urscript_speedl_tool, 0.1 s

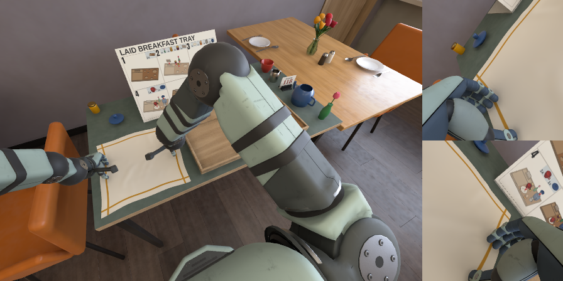R -154 587 401, 1 100 0, -37 0 93, 45, tips 12 11 104, 18 68 106, 3 68 105, -10 68 102. L -382 588 306, -1 100 1, 39 1 -92, 45, tips 13 -10 104, 18 -68 105, 3 -68 105, -10 -69 102. Base. Head -26 53. Camera 604, 0 80 60, 100 0 0

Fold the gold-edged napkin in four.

speedl(in_tool([-0.011, 0.002, 0.016, 0.00, 0.00, 0.00]), a=5) # right
rq_move(113) # right
set_thumb([0.000, 0.000, 0.000]) # right
set_index([0.000, 0.000, 0.000]) # right
set_middle([0.000, 0.000, 0.000]) # right
set_ring([0.000, 0.000, 0.000]) # right
speedl(in_tool([0.003, 0.000, 0.006, 0.00, 0.00, 0.00]), a=5) # left
rq_move(114) # left
set_thumb([0.000, 0.000, 0.000]) # left
set_index([0.000, 0.000, 0.000]) # left
set_middle([0.000, 0.000, 0.000]) # left
set_ring([0.000, 0.000, 0.000]) # left
set_base([0.000, 0.000, 0.00])
set_head([0.00, 0.00])
